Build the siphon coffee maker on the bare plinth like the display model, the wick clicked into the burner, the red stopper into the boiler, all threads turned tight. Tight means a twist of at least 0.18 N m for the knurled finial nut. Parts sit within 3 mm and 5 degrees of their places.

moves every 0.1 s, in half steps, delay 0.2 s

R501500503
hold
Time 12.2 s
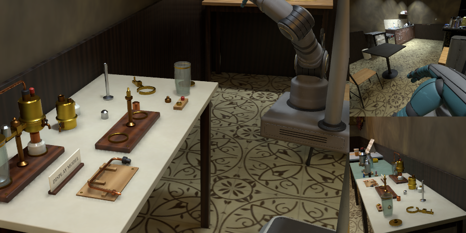C523 R573577687510569571599501485081t513490603i520589604m505590605e590576602

Ri501500500
Rm501500500
Ri502500500m502500500
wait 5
B503502501
B510506504
B520513509
B530520514
B539527518
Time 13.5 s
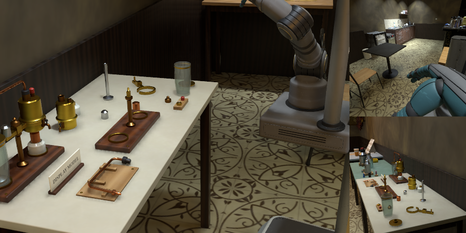C523 R571577687510569571599501486081t513490603i520589604m505590605e589576602

B547532522
B553536525
B557539527
B559541527
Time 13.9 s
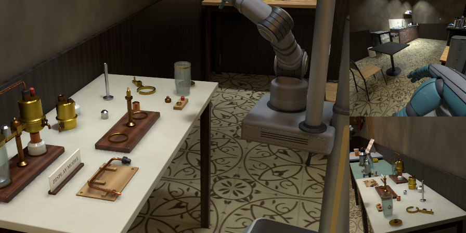C523 R545577680505569572600501492081t513490603i520589604m505590605e568576597

B560541527
B558540527
B554537526
B549533523
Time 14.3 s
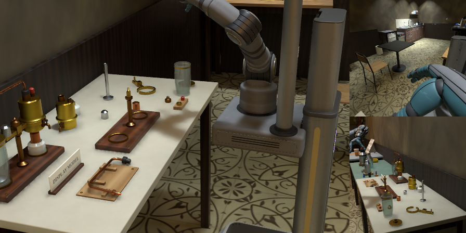C523 R517577672501569572600501498081t513490603i520589604m505590605e549576591

B542528519
B533522515
B523516511
B513509506
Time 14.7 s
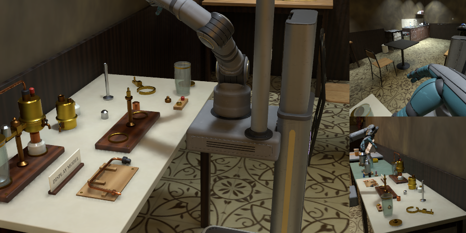C523 R490577661496569572600501505081t513490603i520589604m505590605e525576582

hold
hold
hold
hold
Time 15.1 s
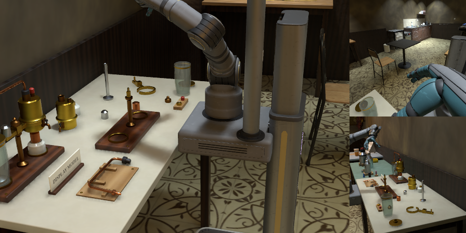C523 R486577660495569572600501506081t513490603i520589604m505590605e521576580

hold
hold
hold
Re510490507
Re528470520
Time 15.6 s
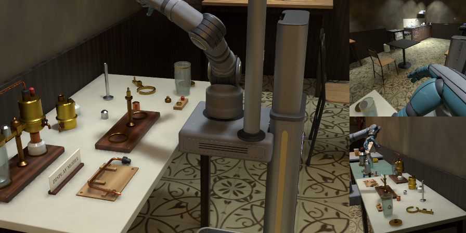C523 R486577660495569572600501506081t513490603i520589604m505590605e521576580

Re544452537
Re553444551
Re553442560
R498494508500498500500e543452557
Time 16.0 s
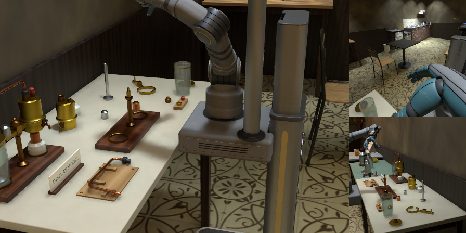C523 R487577659495569572600501506081t513490603i520589604m505590605e527570585

R496484518500492500500e531464546
R489476539498484499500
R481472571496476498500
R474476603496470500500
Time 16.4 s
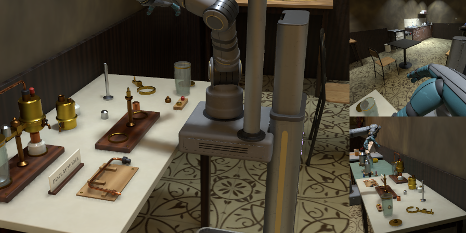C523 R486575661493569572600501509081t513490603i520589604m505590605e532563593

R470484628496466500500
R467494642496464498500
R468502649498462499500
R471510653498462499500
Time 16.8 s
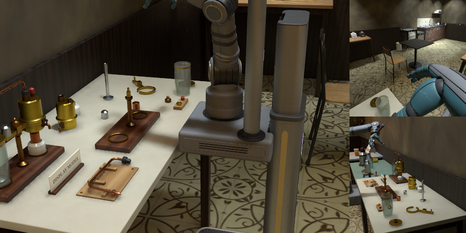C523 R482572676483571568597501523081t513490603i520589604m505590605e532560599

R474516652498460499500
R480522653496458498500
R484528653496456498500
R492536652496454498500
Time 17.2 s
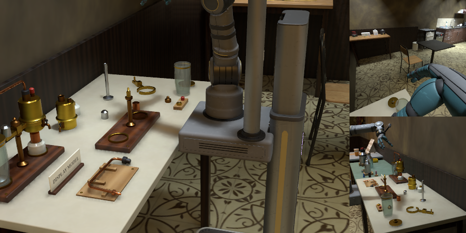C523 R477574699470573562590501543081t513490603i520589604m505590605e531556612

R499542647496452498500
R506550637497450496500
R516554626497448496500
R525560611497446496500
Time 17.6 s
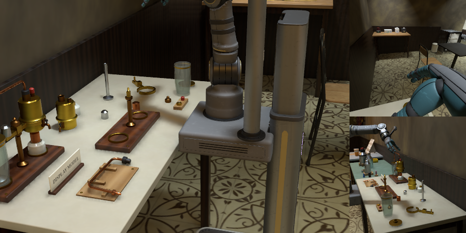C523 R475580722457575551577501564081t513490603i520589604m505590605e532554625

R536566594497446496500
R546570574497446496500
R555574556497448496500
R564578538500448496500
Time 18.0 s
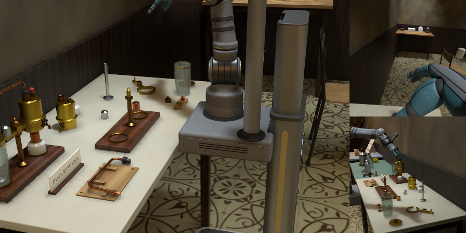C523 R479591740446577532552501585081t513490603i520589604m505590605e535555635

R573584520500448496500
R581590502500448496500
R588594485500448496500
R589598468502448496500e535502511
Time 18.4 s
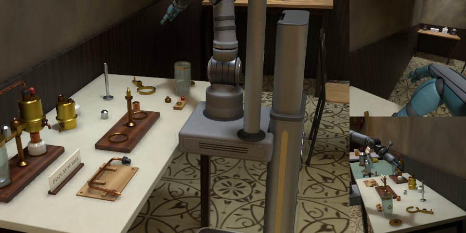C523 R490604744441579515526501596081t513490603i520589604m505590605e538555638

R585600455503450495500
R577600449504454497500
R565598450502460496500
R549592455502466496500
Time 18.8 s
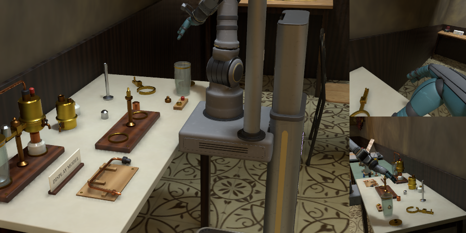C523 R504620738441581500500501600081t513490603i520589604m505590605e543555640

R532578467502474496500
R518564478502480496500
R506548487501486498500
R502534492
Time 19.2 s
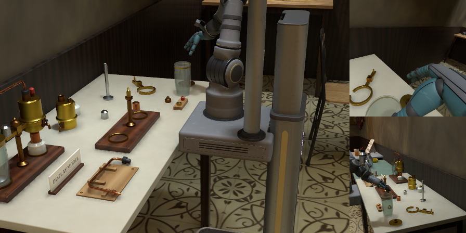C523 R511634732443582491484500599081t513490603i520589604m505590605e549557643

hold
R498508499
hold
hold
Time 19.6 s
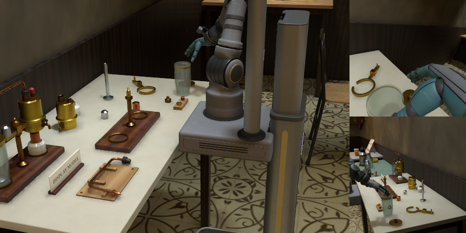C523 R512638730443582489481500598081t513490603i520589604m505590605e552558646

hold
R492510498
R485522495498498499500e515508510
R476536490
R470544489
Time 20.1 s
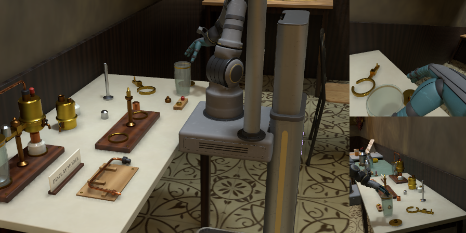C523 R511639730444582489481500598081t513490603i520589604m505590605e552559646

R470544489
R472538493501500498500
R477532493
R480526495
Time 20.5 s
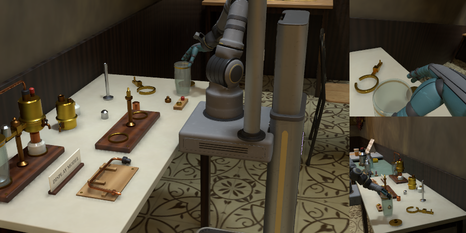C523 R507645729444582488480501598081t513490603i520589604m505590605e555560649

R486516497
R491508500
hold
hold
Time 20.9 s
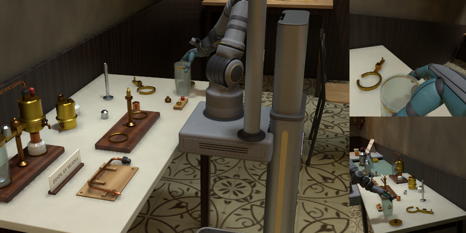C523 R504649728444582488480500598081t513490603i520589604m505590605e558562652

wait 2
Rt500502501i500495501m500497500
Rt500508501i500489501m500492500
Rt500512501i500487501m500488500
Rt500501500i500497500m500488500
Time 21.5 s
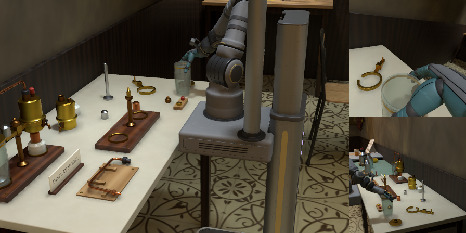C523 R504650728444582488480500598081t513491604i520584605m505587605e558563652

Rt500506502i500499501m500501500
Rt501514505i499494502m500499501
R498498499t501520504i499491502m500496501
R498486499t501515502i499490501m500494500
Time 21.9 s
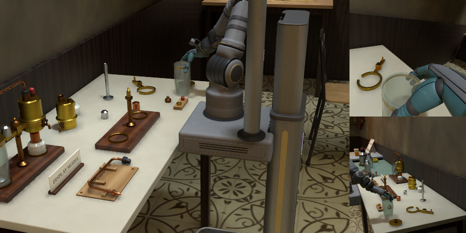C523 R504650728444582488480500598074t513496605i520582606m505582606e558563652

R493472501500496500500t500514502i499488501m500493500
R481450502500492500500
R463434502500486500500i500489501
R433424500500480500500t501513501m500494500
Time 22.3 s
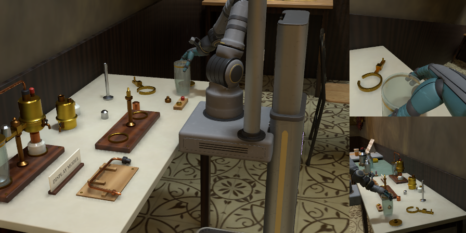C523 R504647728445582488479500598068t512499606i519580606m505580606e557562651

R405424498500476500500m500494499
R382430491500472500500t502513501
R369440484500470500500i500489500
R364452477500470500500t502514500
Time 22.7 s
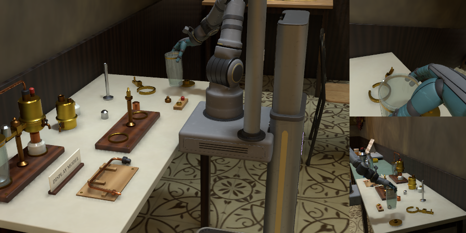C523 R491635728446582481467500594066t512500606i520579606m505578606e548559648

R361462469500470500500
R361470460500468500500
R364476450500466500500
R368480437500466500500
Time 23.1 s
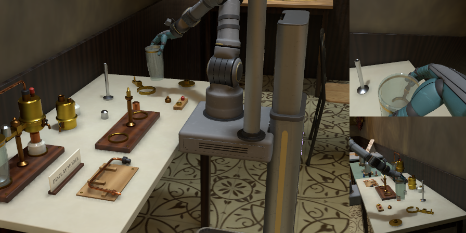C523 R469628723451582472451501587065t512500605i520577606m505577605e543560652

R374486426499466502500
R382490415499464502500
R391496404499462502500
R404500392500462500500
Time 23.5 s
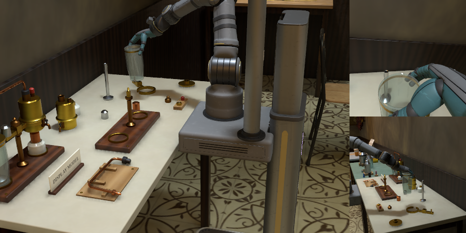C523 R452626713456582464438501578065t512500605i520577606m505577605e539561655

R415504382500462500500
R431508374500464500500e482500500
R445510368500464500500
R458512363500464500500
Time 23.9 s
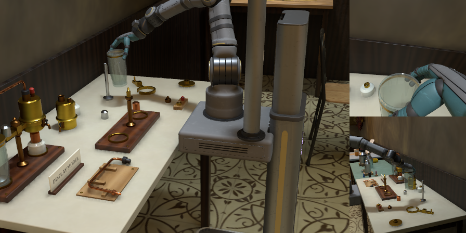C523 R436626696465582456423501563065t512500605i520577606m505577605e534562657

R472514359500464500500
R483516358499466502500
R495516357499468502500
R506518358499468502500
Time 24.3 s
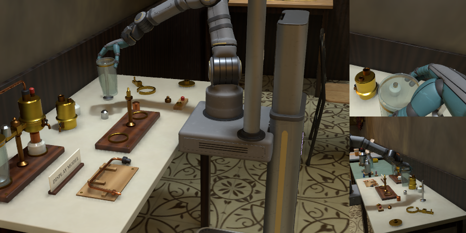C523 R430628674474582450412501547065t512500605i520577606m505577605e532562656

R515518358500468500500
R523520359500470500500
R529520360500470500500t503514501i499490500
R537522362500472500500e514494485
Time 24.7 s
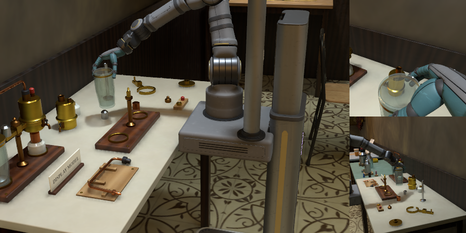C523 R432632648484582446404500529065t512500605i520577606m505577605e533559651

R542522367498472499500e517496493
R545522373498474499500
R546522384498474499500
R543520401500476500500
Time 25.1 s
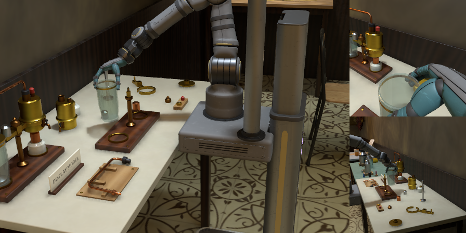C523 R437635629491582444401500516065t514499605i520577605m505577605e534558649

R537518420500478500500
R528516444500482500500
R520516461498484499500
Rt500514501m500496501
